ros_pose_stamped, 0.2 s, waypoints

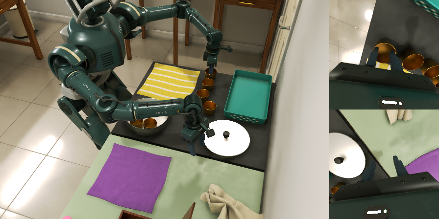R 648 -223 108, 16 -3 -99, -19 -98 0, 50. L 480 319 44, 0 0 -100, 36 -93 0, 32. Base. Camera 917 -928 1057, -36 61 -70, 88 48 -2
right_pose: {position: {x: 0.6480, y: -0.2232, z: 0.1079}, orientation: {x: 0.992, y: -0.096, z: 0.081, w: 0.009}}
right_gripper: {position: 0.0498}
left_pose: {position: {x: 0.4804, y: 0.3185, z: 0.0436}, orientation: {x: 0.983, y: 0.185, z: 0.001, w: 0.002}}
left_gripper: {position: 0.0319}
base: {forward: 0.0000, left: 0.0000, turn_left: 0.000}

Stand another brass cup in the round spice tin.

left_pose: {position: {x: 0.4802, y: 0.3171, z: 0.0746}, orientation: {x: 0.983, y: 0.185, z: 0.001, w: 0.002}}
left_gripper: {position: 0.0464}
base: {forward: 0.0000, left: 0.0001, turn_left: 0.000}
